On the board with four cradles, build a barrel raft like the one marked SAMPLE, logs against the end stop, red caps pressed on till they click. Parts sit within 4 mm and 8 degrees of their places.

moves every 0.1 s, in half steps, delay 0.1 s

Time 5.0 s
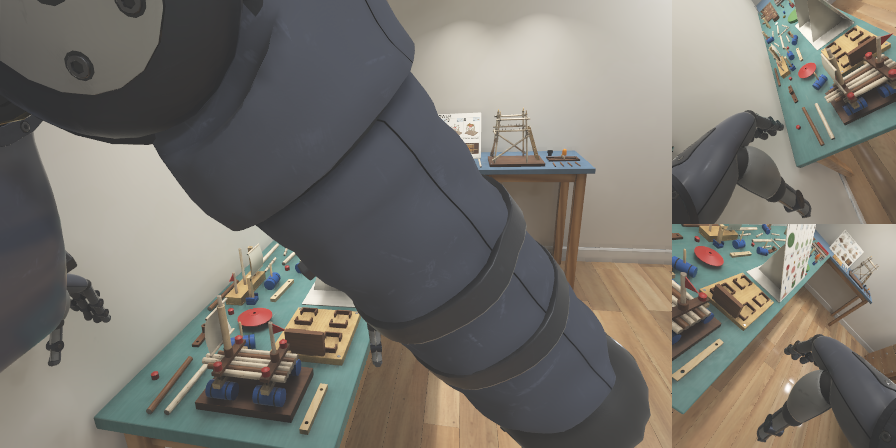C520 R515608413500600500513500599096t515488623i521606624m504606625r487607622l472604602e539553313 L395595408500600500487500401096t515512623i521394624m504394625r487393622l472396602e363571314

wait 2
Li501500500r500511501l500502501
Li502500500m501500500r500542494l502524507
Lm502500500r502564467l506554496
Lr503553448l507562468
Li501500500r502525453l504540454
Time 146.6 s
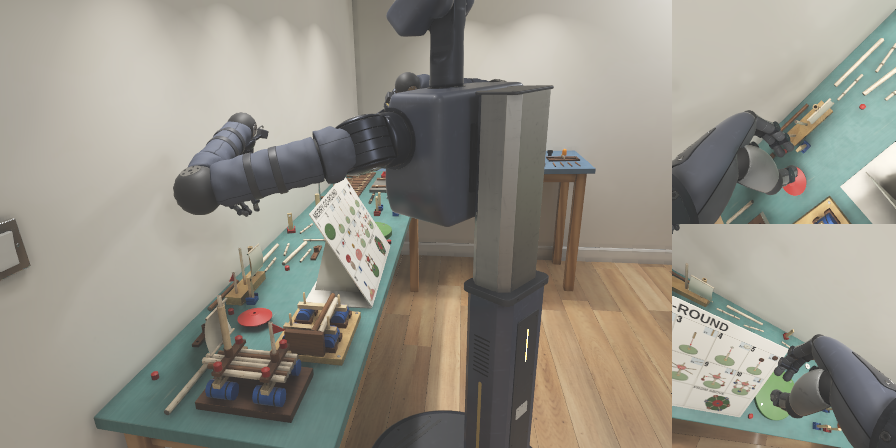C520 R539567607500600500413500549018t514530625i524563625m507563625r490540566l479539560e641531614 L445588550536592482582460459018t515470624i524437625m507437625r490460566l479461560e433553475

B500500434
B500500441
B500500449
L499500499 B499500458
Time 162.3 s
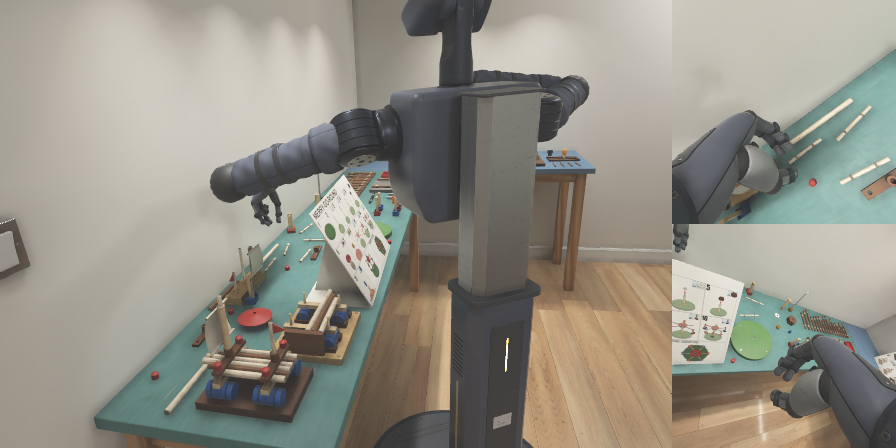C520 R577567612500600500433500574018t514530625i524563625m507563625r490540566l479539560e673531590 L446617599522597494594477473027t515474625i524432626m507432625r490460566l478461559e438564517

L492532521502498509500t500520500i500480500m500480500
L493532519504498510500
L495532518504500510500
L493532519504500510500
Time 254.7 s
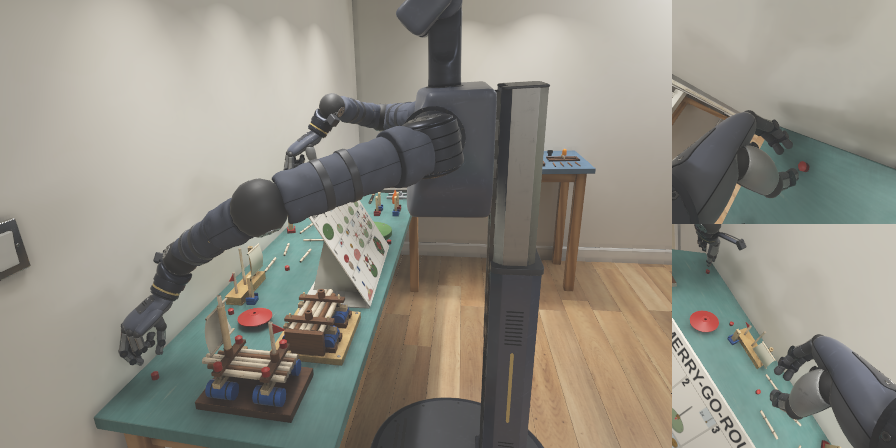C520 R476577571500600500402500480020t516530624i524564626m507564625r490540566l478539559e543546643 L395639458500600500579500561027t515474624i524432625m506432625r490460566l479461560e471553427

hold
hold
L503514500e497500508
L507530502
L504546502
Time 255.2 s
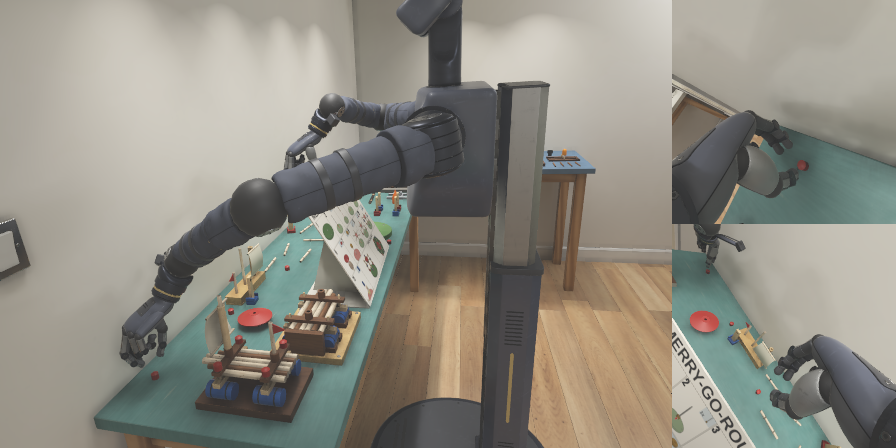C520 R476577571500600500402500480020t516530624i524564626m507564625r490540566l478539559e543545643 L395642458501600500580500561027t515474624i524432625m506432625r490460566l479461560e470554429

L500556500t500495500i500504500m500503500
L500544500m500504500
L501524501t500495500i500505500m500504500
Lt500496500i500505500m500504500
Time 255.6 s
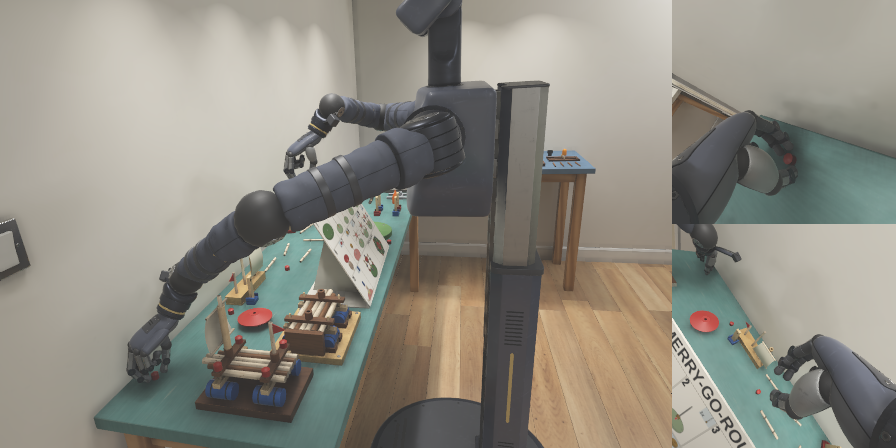C520 R476577571500600500402500480020t516530624i524564626m507564625r490540566l478539559e543545643 L395651458501600500580500561018t515469624i524436625m506435625r490460566l479461560e470559432

Lt500496500i500505500m500504500
Lt500496500i500505500m500504500
Lt500496500i500505500m500504500
Lt500496500i500505500m500504500
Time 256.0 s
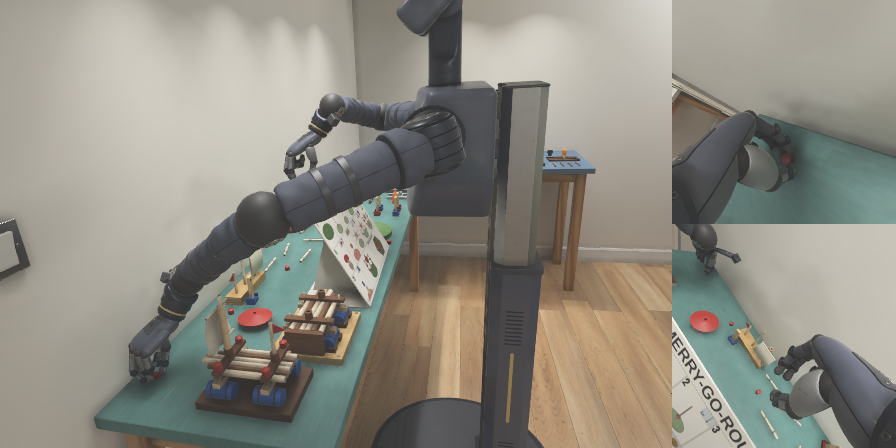C520 R476577571500600500402500480020t516530624i524564626m507564625r490540566l478539559e543545643 L396651458500600500580500561011t515466625i524441626m506440625r490460566l479461560e470560432

Lt501500500i500501500m500502500
Lt501495498i499502499m500501499
Lt501490497i499503498m500503498r500500497l500500498
L500498500i499504498l501500497
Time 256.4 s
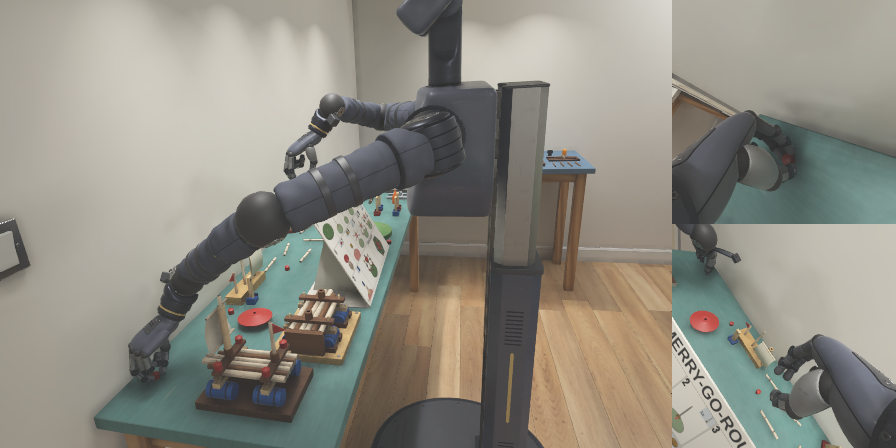C520 R476577571500600500402500480020t516530624i524564626m507564625r490540566l478539559e543545643 L396651458500600500580500561009t515465624i524442625m506441625r490460565l479461559e470560432

L500478500
L506452500500504500500i499505499m500504499r500500497l501499497
L528436510500518500500e508450449
L553430520500536500500r500500497l500500498e518442433
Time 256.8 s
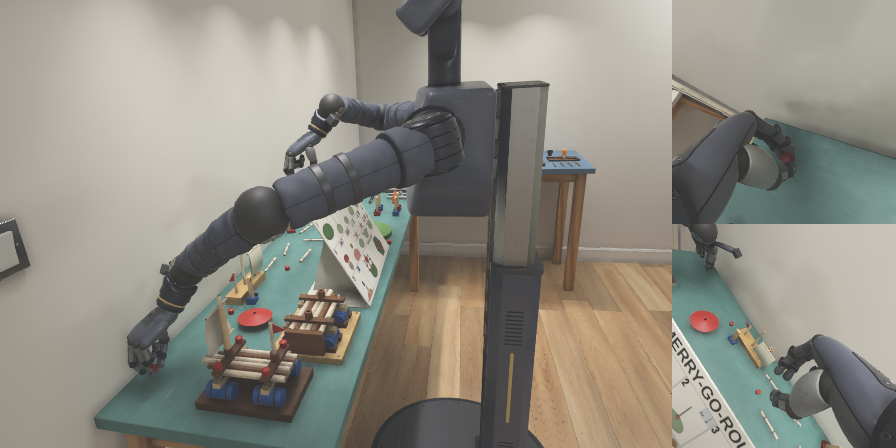C520 R476577571500600500402500480020t516530624i524564626m507564625r490540566l478539559e543546643 L398642459500600500583500556008t515464624i524442626m506440625r490460561l479460555e471553426

L574434528500550500500m500504498r500500497l500500498
L586440533501560499500
L593444534501566499500r500499497l500499498
L593442534500566500500
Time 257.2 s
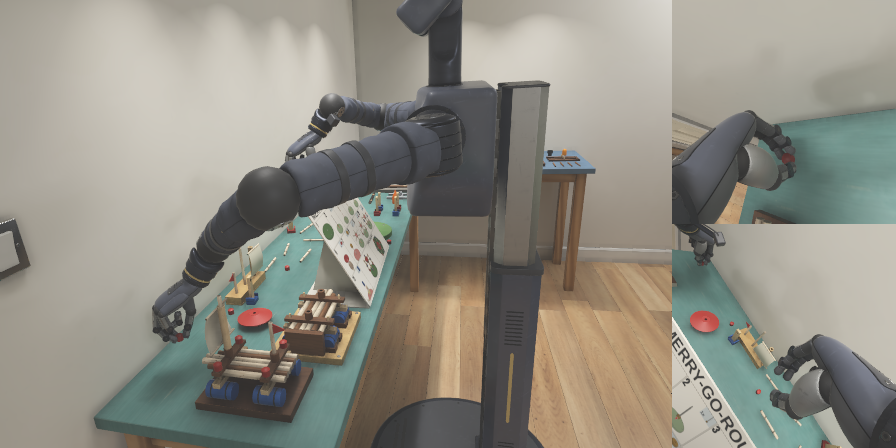C520 R476577571500600500402500480020t516530624i524564626m507564625r490540566l478539559e543545643 L416628465500600500599500516008t515465624i524443626m506441625r491460558l479460553e480543408

L593442534501566499500e547464441
L592444536501566499500r499499499l500499498
L590446534500564497500
L583450533500558497500
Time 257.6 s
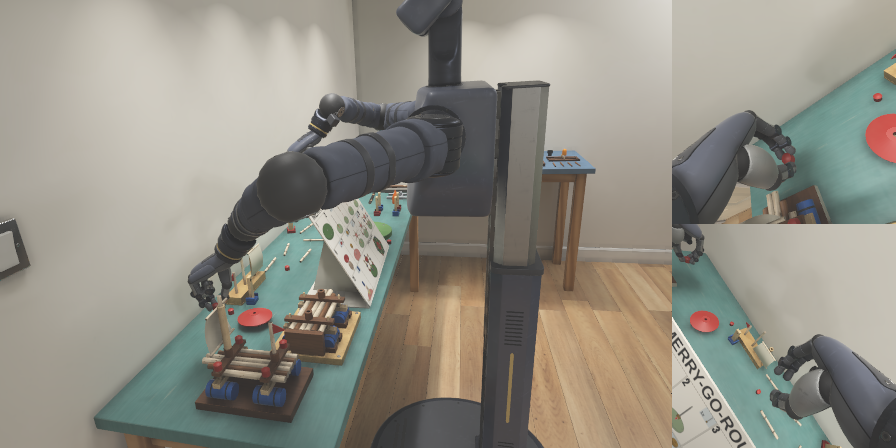C520 R476577571500600500402500480020t516530624i524564626m507564625r490540566l478539559e543545643 L436616473500600500595500467008t515465624i524443626m506441625r490458557l478459551e490537397

L564460526501546499500r500499499
L544474516501532499500
L522486510500518500500
hold
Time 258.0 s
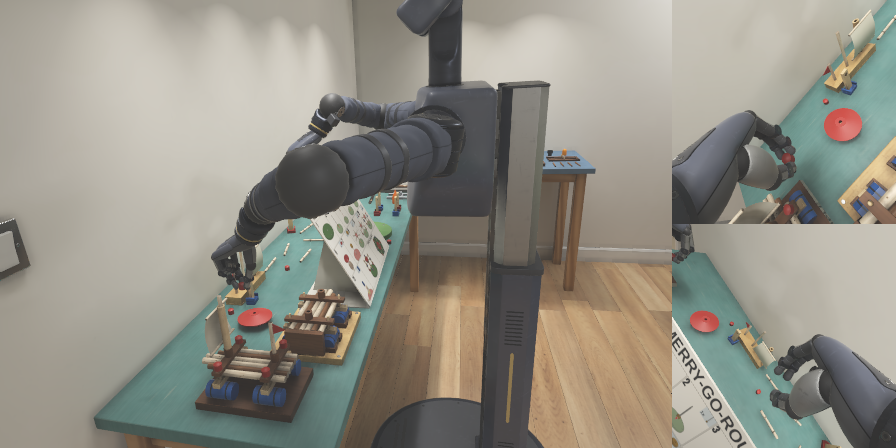C520 R477577571500600500402500480020t516530624i524564626m507564625r490540566l478539559e543545643 L446610477499600500584500445008t515465624i524443626m506441625r490458556l478459551e495535393

L500500500
hold
hold
hold
R500496500 L500496500e499488501
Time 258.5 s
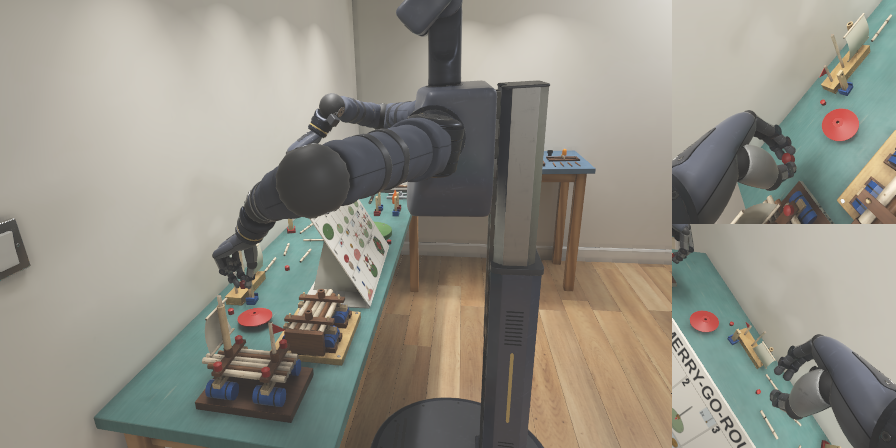C520 R476577571500600500402500480020t516530624i524564626m507564625r490540566l478539559e543545643 L447609477500600500583500444008t515465624i524443626m506441625r490458556l478459551e496535392

R500486500e500486500 L500486500e499480501
R500470500e500470500 L501470501e500470500
R500456500e500458500 L501456501e500458500
R503446500e500452500 L500446500e501452499
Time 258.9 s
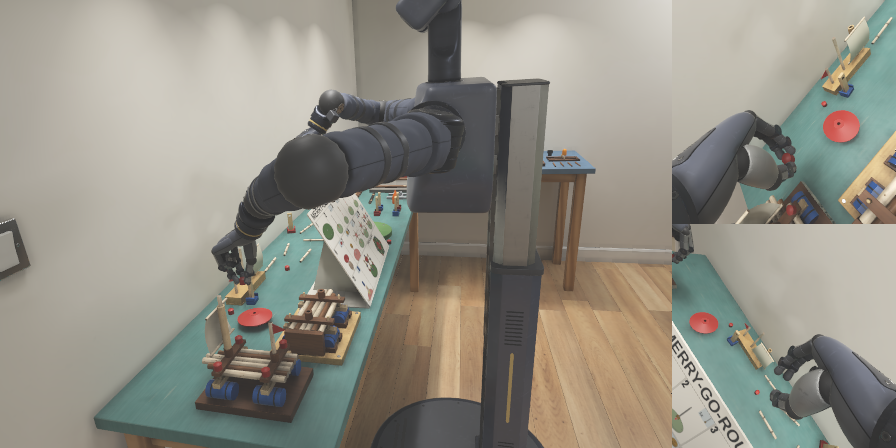C520 R476572571500600500402500480020t516530624i524564626m507564625r490540566l478539559e543539643 L447605477500600500583500444008t515465624i524443626m506441625r490458556l478459551e495528392

R503444500e500450500 L500444500e503452497
R500450500e500452500 L500450500e501454499
R499458501e500456500 L500458500e500456500
R500462500e500462500 L500462500t499492497r500499500e500460500
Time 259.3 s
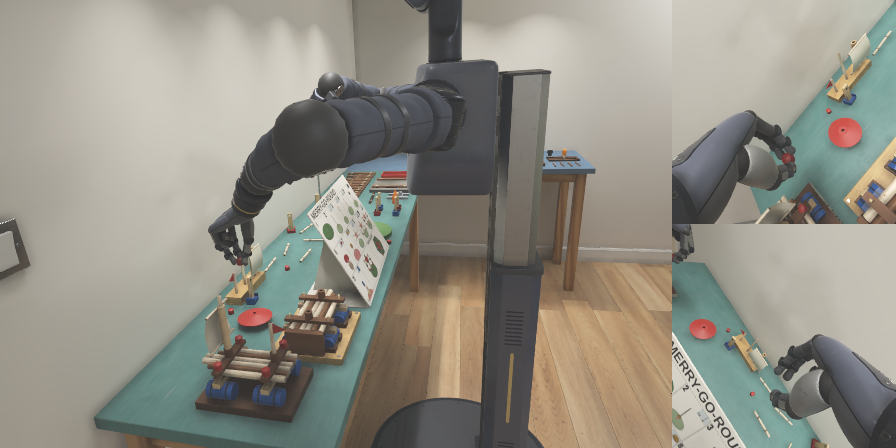C520 R477560571500600500402500480020t516530624i524564626m507564625r490540566l478539559e542529643 L447593477499600500583500444008t515465624i524443626m506441625r490458556l478459551e496518392

R500462500e500464500 L500462500e500462500
R500464500e500462500 L501464499e500460500
R500472500e503466500 L501472499e499466501
R500484500e503478500 L500486500e499478501
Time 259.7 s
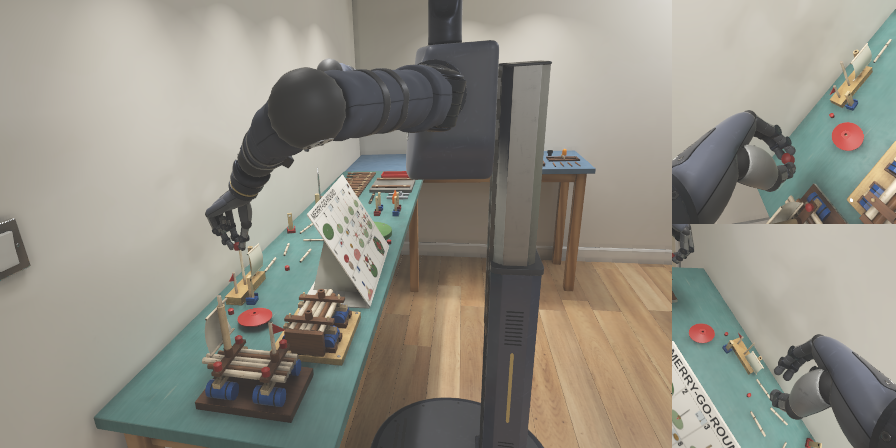C520 R476552571500600500402500480020t516530624i524564626m507564625r490540566l478539559e543521643 L447585477500600500583500444008t514465624i524443626m506440625r490457556l478459551e496509392

R500496500
Lt501492498
hold
hold
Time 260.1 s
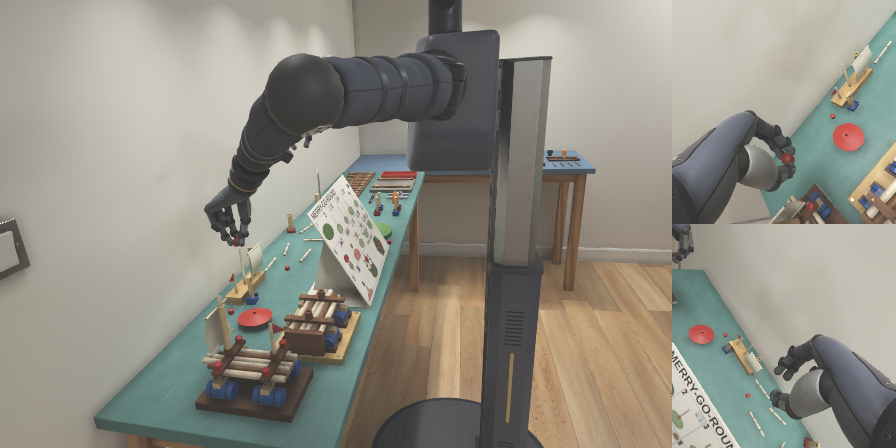C520 R476551571500600500402500480020t516530624i524564626m507564625r490540566l478539559e543520643 L446584477500600500583500444008t514465624i524443626m506440625r490457556l478459551e495508393

L528498510500516500500
L557498521500534500500
L581498530500550500500
L597498536501560499500e515506489
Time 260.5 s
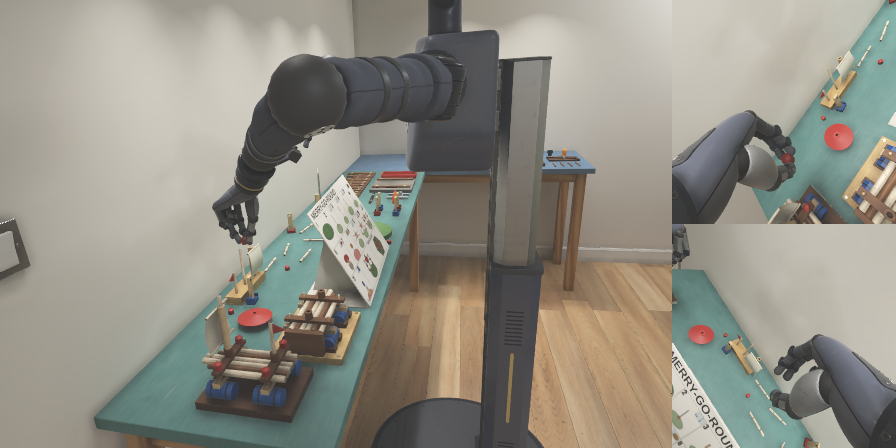C520 R476551571500600500402500480020t516530624i524564626m507564625r490540566l478539559e543520643 L455584480500600500572500431008t514465624i524443626m506440625r490457556l478459551e498509391

L606500539501566499500e509508492
L607506538501568499500e497506503
L597536536500564500500e477516516
L586570533500560500500t502492498e457526530
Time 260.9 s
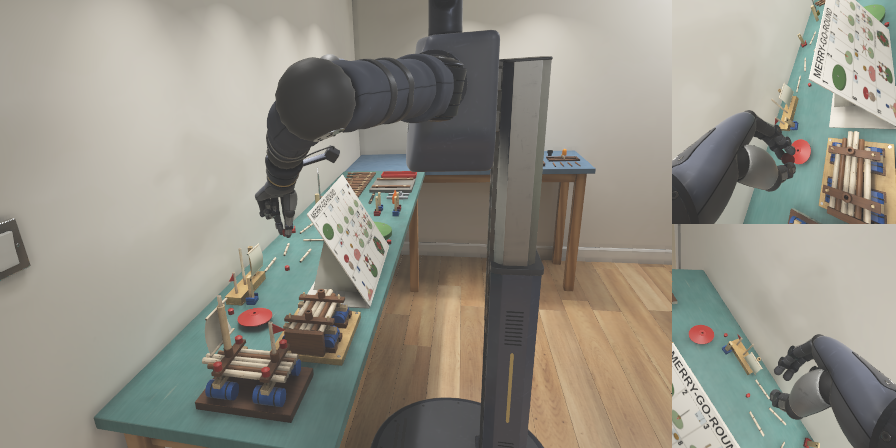C520 R477551571500600500402500480020t516530624i524564626m507564625r490540566l478539559e543520643 L478585488499600500530501405008t514465624i524443626m506440625r490457556l478459551e496511392

L574596528500556497500e451544541
L561610523500550497500e448554550
L551608518501542499500e458560549
L542598513500534500500e468560545
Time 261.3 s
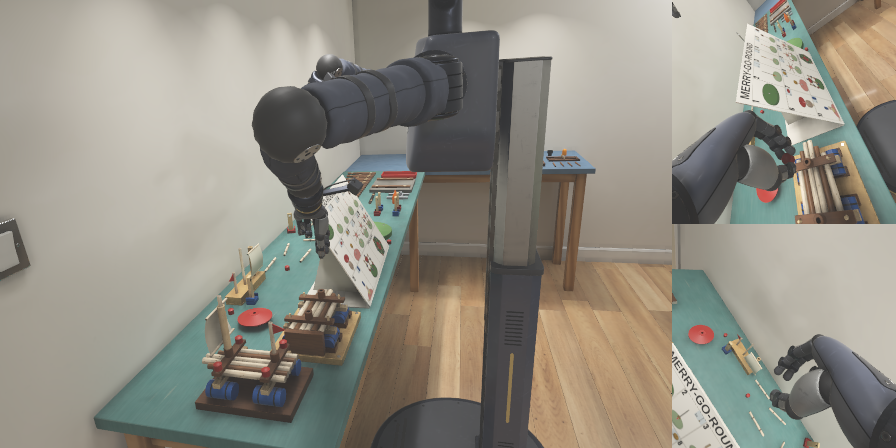C520 R476551571500600500402500480020t516530624i524564626m507564625r490540566l478539559e543520643 L493607494500600500490500401008t515465624i524443626m506441625r490457556l478459551e486522402

L528576510501524501500e478548539
L517554507501514501500
L507528502
hold
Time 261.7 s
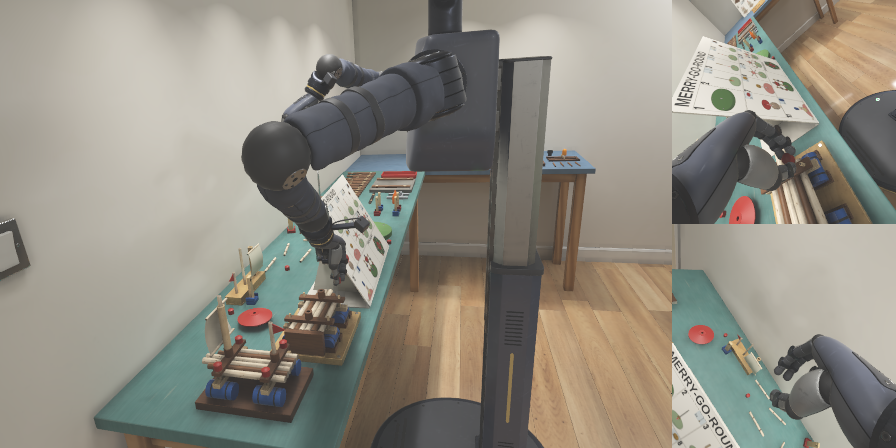C520 R476551571500600500402500480020t516530624i524564626m507564625r490540566l478539559e543520643 L498622496500600500474500403008t515465624i524443626m506441625r490457556l478459551e482530408

hold
hold
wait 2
L497504500
L497510500
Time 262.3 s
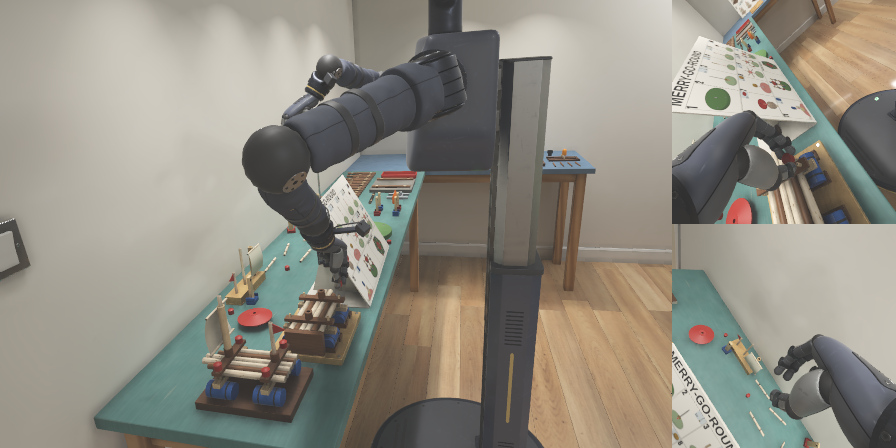C520 R476551571500600500402500480020t516530624i524564626m507564625r490540566l478539559e543520643 L498622496500600500474500403008t515465624i524443626m506441625r490457556l478459551e482530408

L499520499
L500528500
L500522500
L500514500
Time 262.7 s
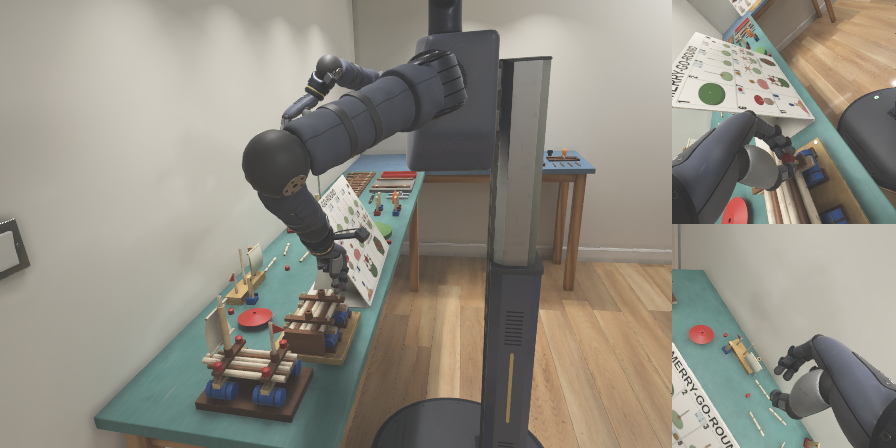C520 R476551571500600500402500480020t516530624i524564626m507564625r490540566l478539559e543520643 L498627496500600500474500403008t515465624i524443626m506441625r490457556l478459551e482533410

L500510500
L500508500
L500504500
hold
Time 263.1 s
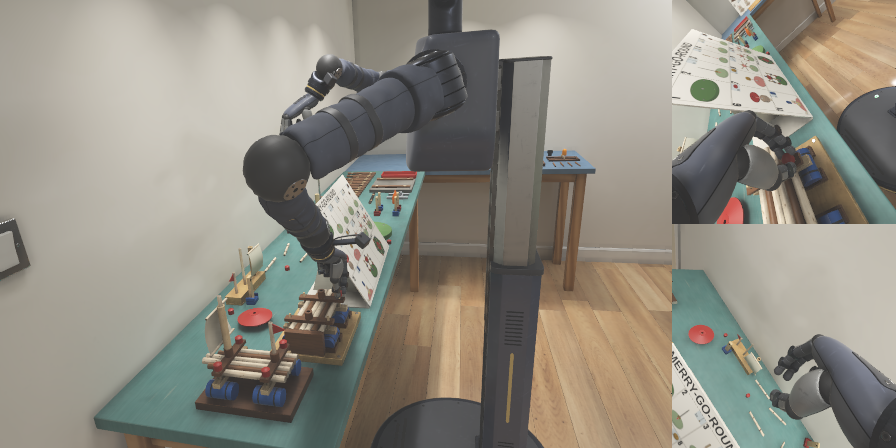C520 R476551571500600500402500480020t516530624i524564626m507564625r490540566l478539559e543520643 L498629496500600500474500403008t515465624i524443626m506441625r490457556l478459551e482534410

hold
L500504500t501496499i499502499m500502499
L500506500t500499500i500501500m500501500
L500504500t500502500i500498500m500498500
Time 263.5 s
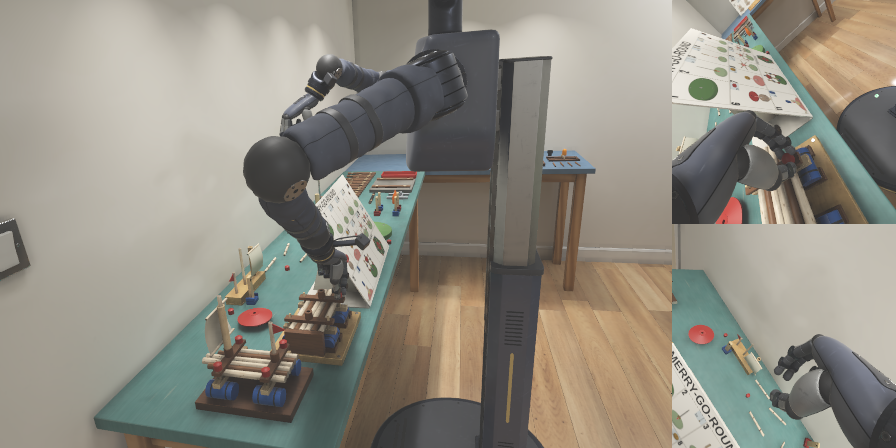C520 R476551571500600500402500480020t516530624i524564626m507564625r490540566l478539559e543520643 L498630496500600500474500403009t515465625i524442626m506441625r490457556l478459551e482534410

Lt500503500i500497500m500497500
Lt500504500i500496500m500496500
Lt500504500i500494500m500495500r500501502l500501501
Lm500498500r500500504l500502505
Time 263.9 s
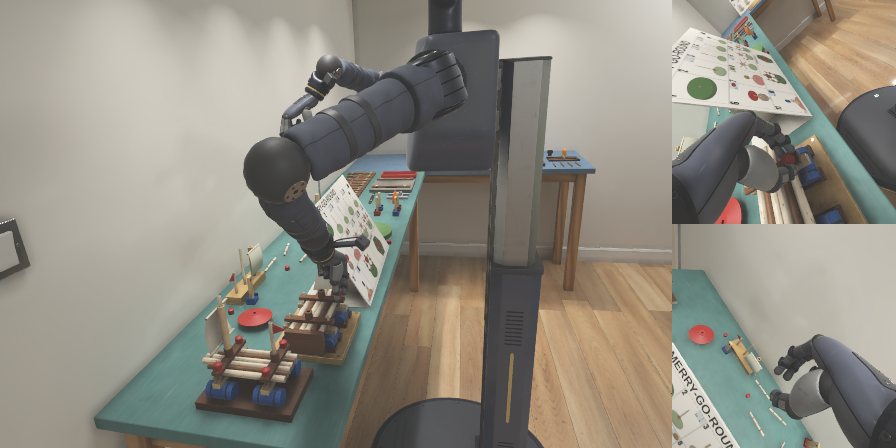C520 R476551571500600500402500480020t516530624i524564626m507564625r490540566l478539559e543520643 L498630496500600500474500403017t515469625i524438626m506436625r490457556l478459551e482534410

Li500497500r500501505
Lr500501503
Lr500503504
L500498500r500502504l501500502
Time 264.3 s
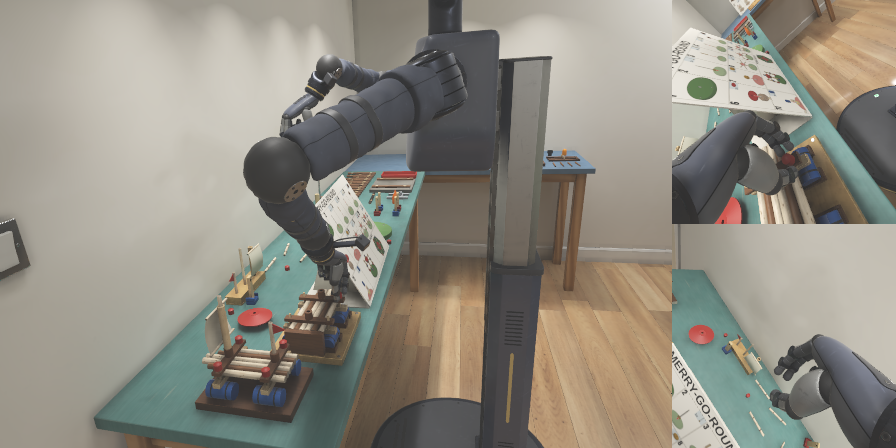C520 R476551571500600500402500480020t516530624i524564626m507564625r490540566l478539559e543520643 L498630496500600500474500403020t515471625i524435626m506436625r490459561l478461556e482534410

L500496500
L500496500r500500502
L501492499r500500502l500500502
L501482499
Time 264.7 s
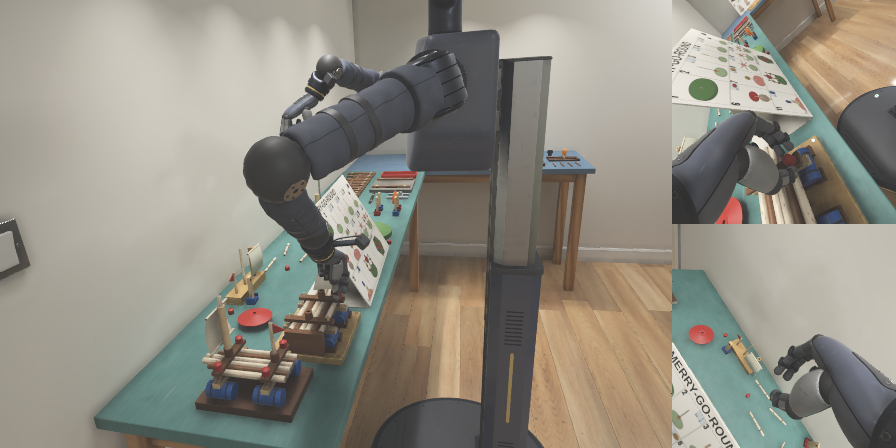C520 R476551571500600500402500480020t516530624i524564626m507564625r490540566l478539559e543520643 L498629496500600500474500403020t515471625i524435626m506436625r490460565l479461557e482534410

L500474503l500500502
L502480520
L505490536
L506500527
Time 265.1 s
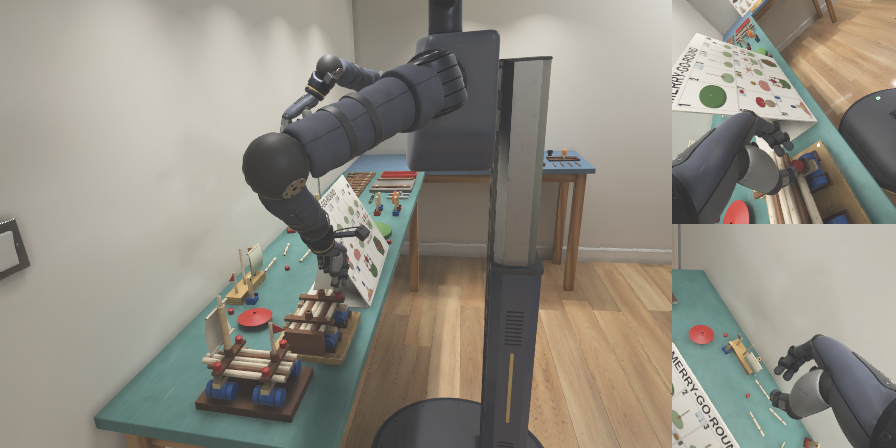C520 R476551571500600500402500480020t516530624i524564626m507564625r490540566l478539559e543520643 L499625500500600500474500403020t515471625i524435626m506436625r490460566l479461559e481534411

L501508510
L499514501
L500516497
L502516496
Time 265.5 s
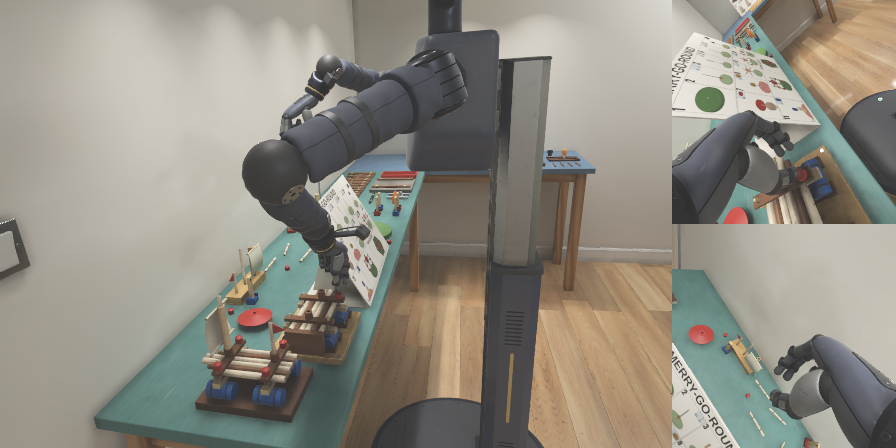C520 R477551571500600500402500480020t516530624i524564626m507564625r490540566l478539559e543520643 L499627502500600500474500403020t515471624i524435626m506436625r490460566l479461559e481536413

L499522496
hold
L499520496
hold
hold
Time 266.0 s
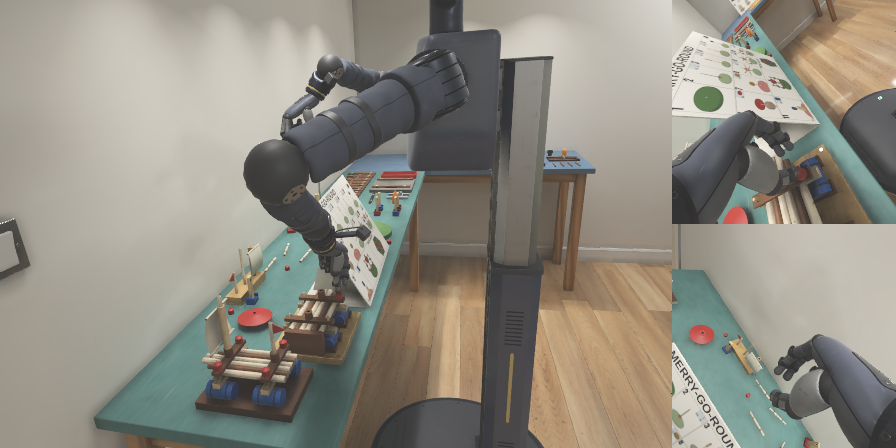C520 R477551571500600500402500480020t516530624i524564626m507564625r490540566l478539559e543520643 L499627501499600500474500403019t515470624i524435626m506436625r490460566l479461559e481536413

L500494497
L494470500501496499500t500505501i499497500m500496501
L460460498503480497500
L423470492501460499500t500503500m500497500
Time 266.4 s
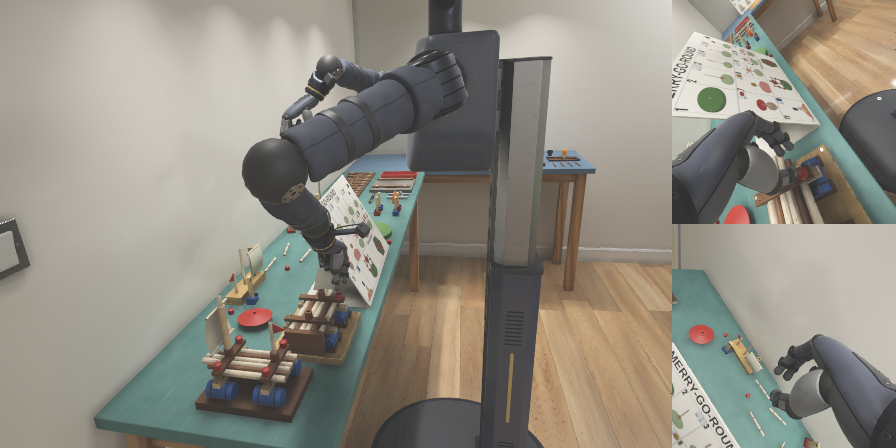C520 R476551572500600500402500480020t516530624i524564626m507564625r490540566l478539559e543520643 L497623501500600500477500403023t515472625i524434626m506434625r490460566l479461559e482533410

L397488491500446500500i500499500
L386498490500440500500
L380500495500436500500
L379500507500436500500e502528509
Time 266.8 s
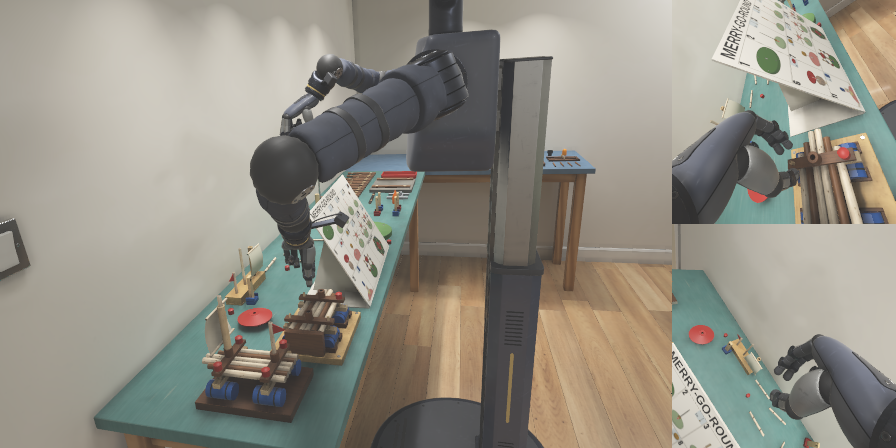C520 R477551571500600500402500480020t516530624i524564626m507564625r490540566l478539559e543520643 L474620499501600500519500402027t515474625i523432626m506432625r490460566l479461559e486536406

L384500521500436503500e490536531
L389500535500436503500
L393500548500436503500
L398502560499436501500
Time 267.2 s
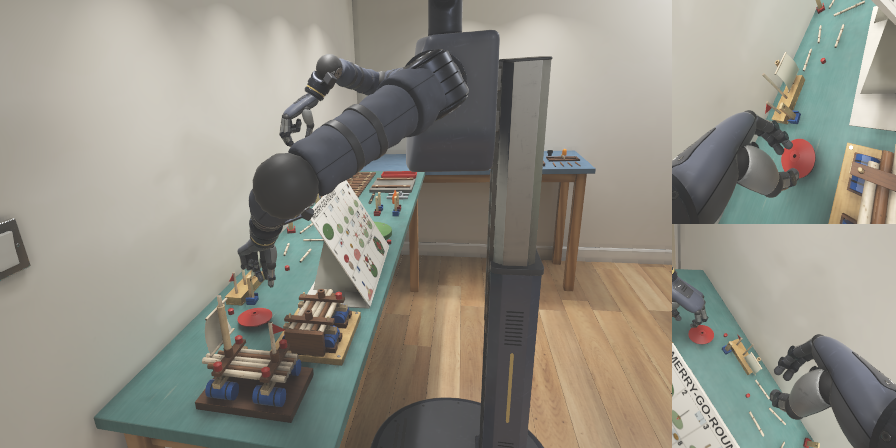C520 R476551571500600500402500480020t516530624i524564626m507564625r490540566l478539559e543520643 L448621505501600500563500422027t515474625i523432626m506432625r490460566l479461559e483544415

L406512566499434501500e471550599
L413526565500436503500e477550609
L431550555500440503500e490552609
L451570541499444501500
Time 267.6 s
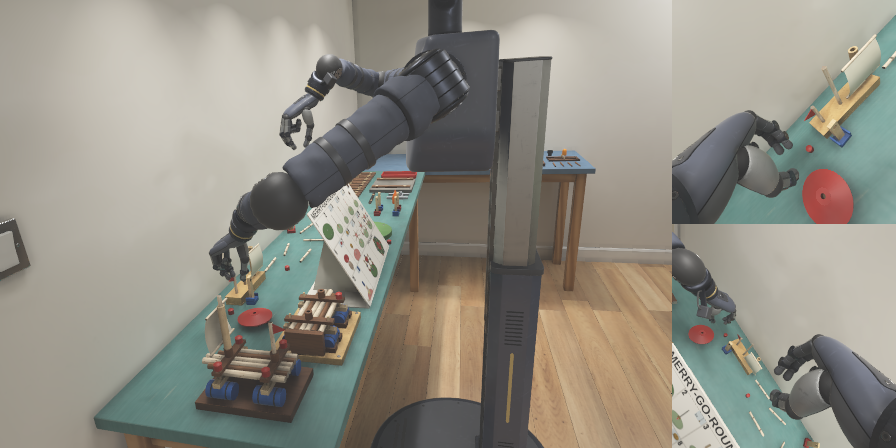C520 R476551572500600500402500480020t516530624i524564626m507564625r490540566l478539559e543520643 L428625518501600501592499461027t515474625i523432626m506432625r490460566l479461559e478555438

L473568524500460503500
L491552511500476503500
L500528503499488501500
hold
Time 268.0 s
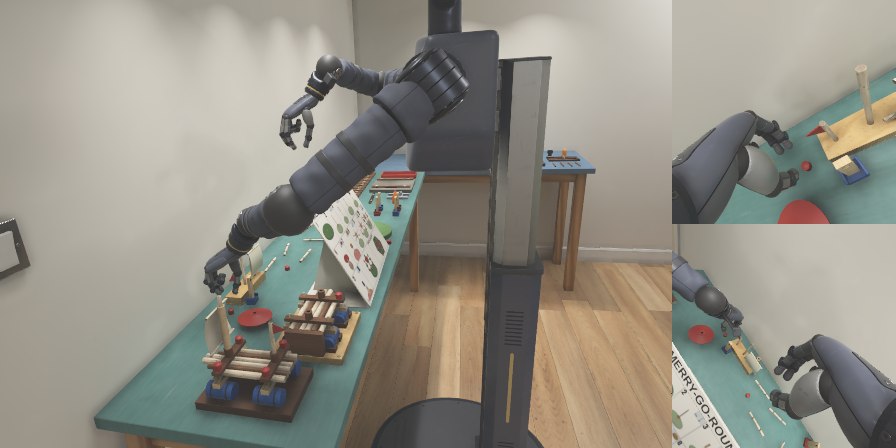C520 R476551572500600500402500480020t516530624i524564626m507564625r490540566l478539559e543520643 L423637522501600501599499486027t515474625i523432626m506432625r490460566l479461559e480562449

L501502501
hold
L501504501
L503516500
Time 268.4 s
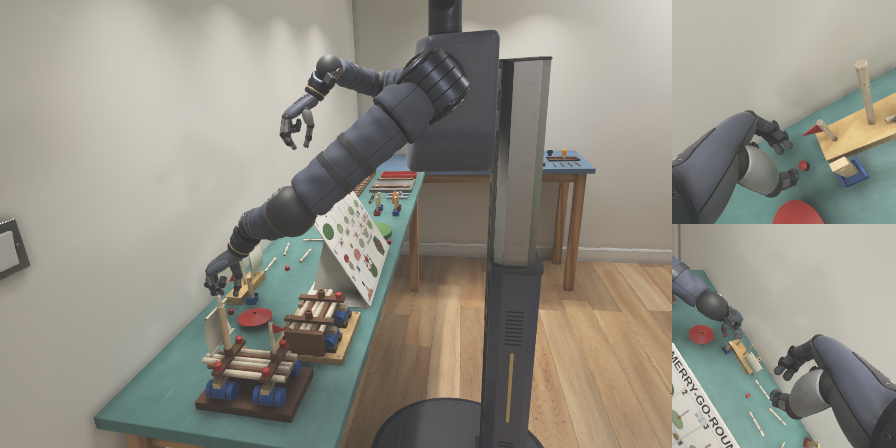C520 R476551571500600500402500480020t516530624i524564626m507564625r490540566l478539559e543520643 L423638522501600500599499487027t515474625i523432626m506432625r490460566l479461559e480562450

L504532499
L503546500
L500552500t500495500i500505500m500504500
L500540500t500494500i500506500m500505500
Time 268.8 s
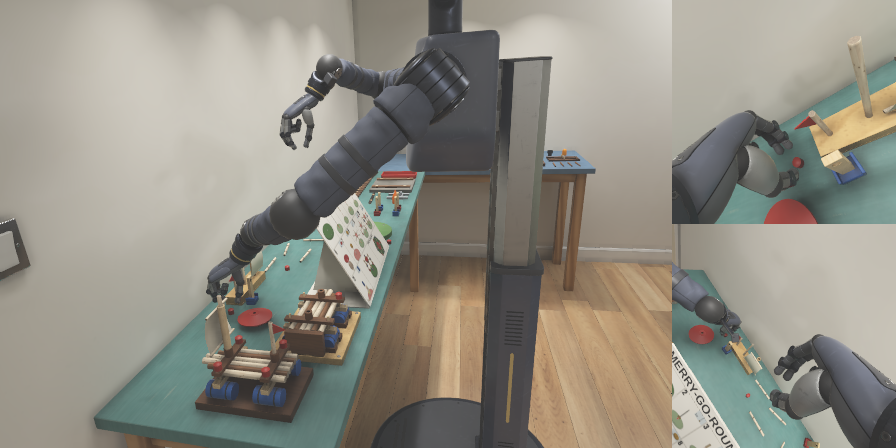C520 R476551571500600500402500480020t516530624i524564626m507564625r490540566l478539559e543520643 L423647522501600500599499487027t515474625i523432626m506432625r490460566l479461559e483566454

L500522500i500506500e504504510
L501510499t500495500i500506500m500505500e498498504
Lt500495500i500506500m500505500
Li500506500m500505500
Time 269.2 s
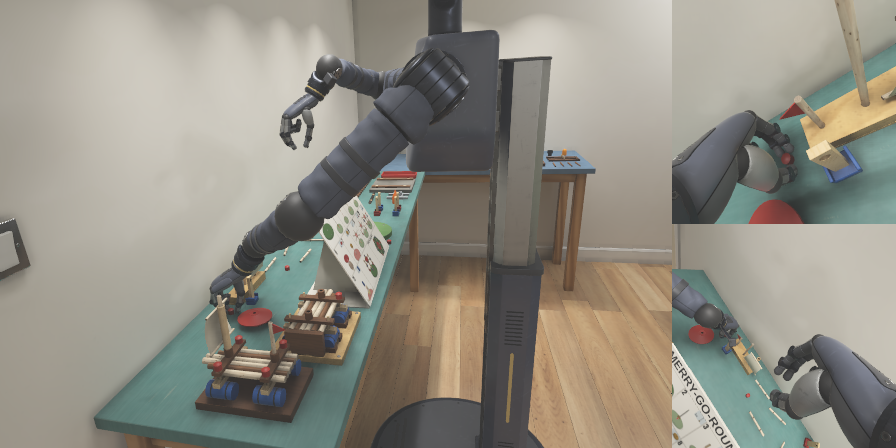C520 R476551571500600500402500480020t516530624i524564626m507564625r490540566l478539559e543520643 L423651522501600500599499487013t515467625i524440626m506438625r490460566l479461559e483567455

L500500500i500507499m500505500
Lt500496499i500503499m500501500
Lt501491497i499504498m500502498r500499498l500500498
Lt501489496m500502498r500500497l501500497
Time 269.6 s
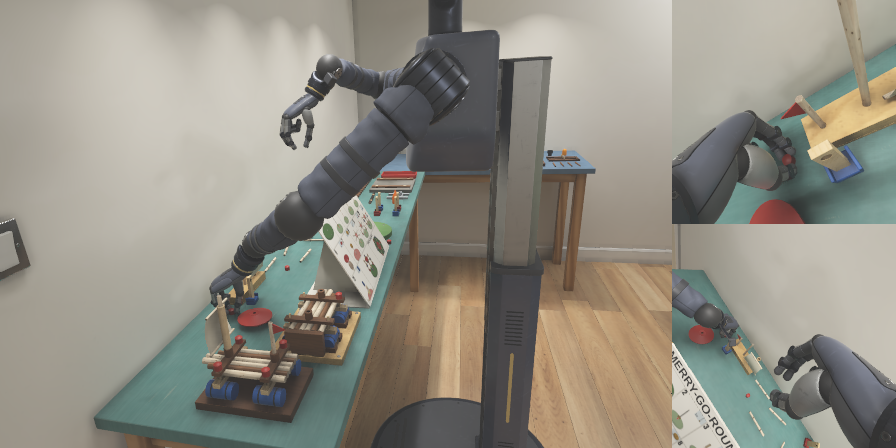C520 R476551571500600500402500480020t516530624i524564626m507564625r490540566l478539559e543520643 L423651522501600500599499487009t515467625i524443626m506441626r490460566l479461559e483567455

Lt501489497i499505498m500505498
L500496500i499506498r500500497l501499497
L501478499r500500497
L503454497501502501500l500500498
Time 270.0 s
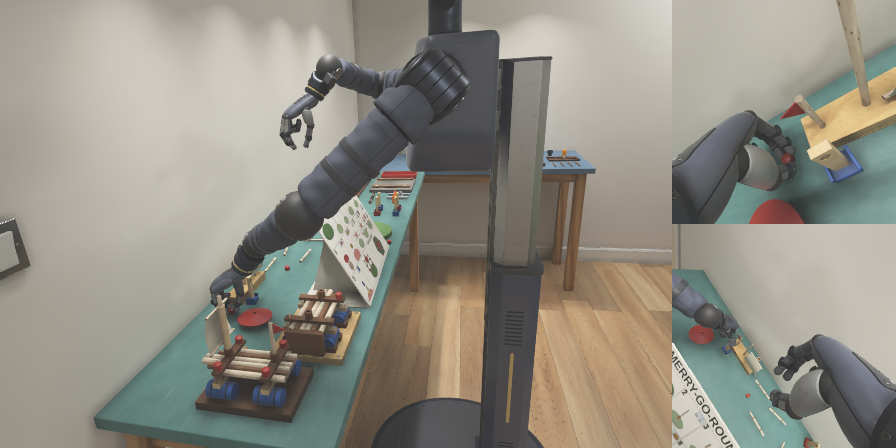C520 R476551571500600500402500480020t516530624i524564626m507564625r490540566l478539559e543520643 L424650522501600500599499487008t515465624i524443626m507441625r490460563l479460556e483566454

L518432487501512501500r500500497l500500498
L535422473500522500500
L556420458500534500500r500500497l500499498e493454396
L572422448499544499500
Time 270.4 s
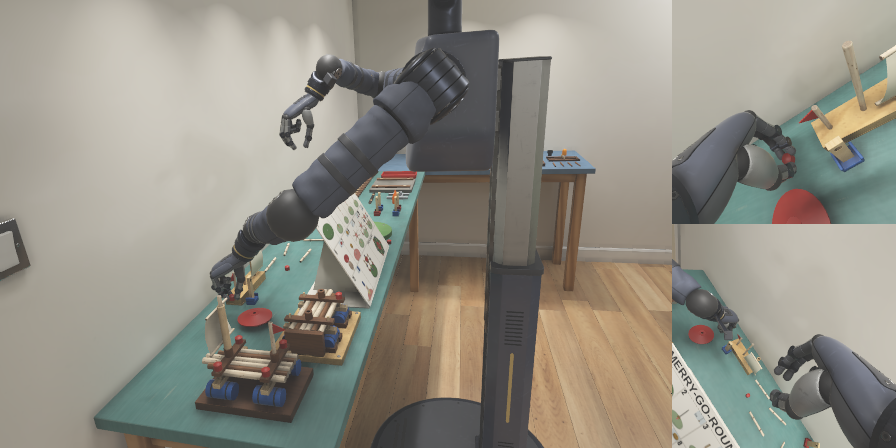C520 R476551572500600500402500480020t516530624i524564626m507564625r490540566l478539559e543520643 L429635518500600500597501475008t515465625i524443626m507441625r491460559l479460554e481559437

L579426442500550497500
L584434441500554497500r499499498l500499498
L588456439500560497500e528436399
L590476438501564499500e530432411
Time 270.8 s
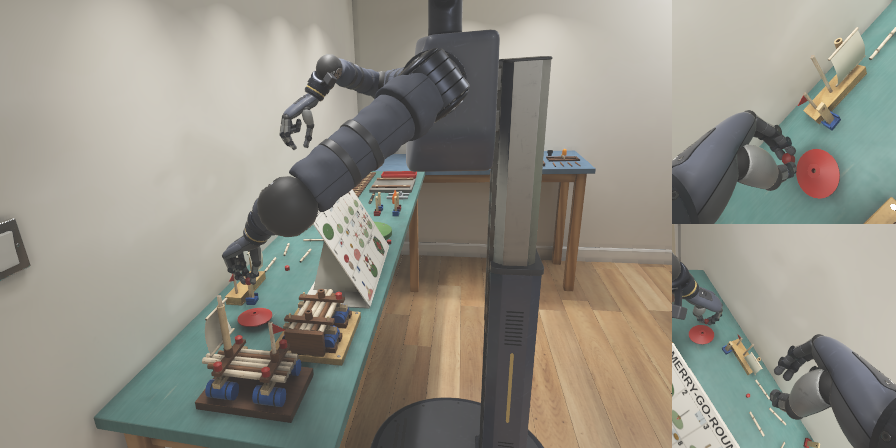C520 R476551571500600500402500480020t516530624i524564626m507564625r490540566l478539559e543520643 L447620505500600500580500441008t515465625i524443626m507441625r490459557l479459552e485546413

L587492438501564499500t502490497r500498499
L585498439500564497500
L585500439500564497500
L584502441501564499500
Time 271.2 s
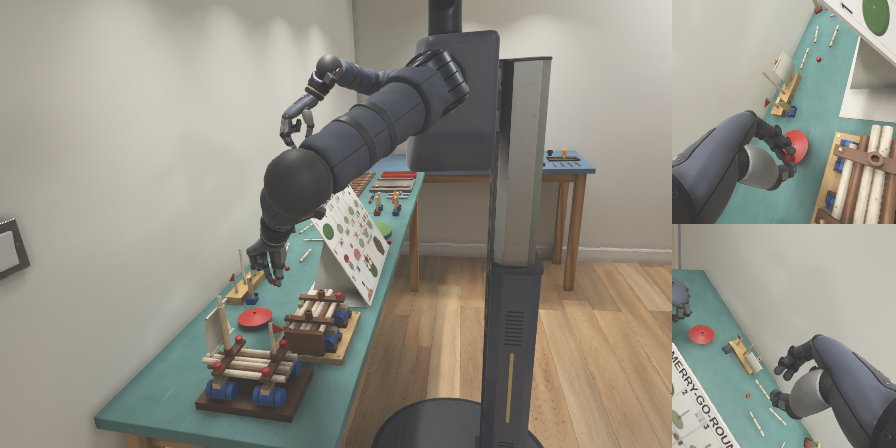C520 R476551571500600500402500480020t516530624i524564626m507564625r490540566l478539559e543520643 L466618492500600500543500410007t516465625i524443626m507441625r490458556l478458551e492533398

L575502446501558499500
L566500451500550500500e502444487
L563500454500548500500e506458489
L562502455499548499500e525484477
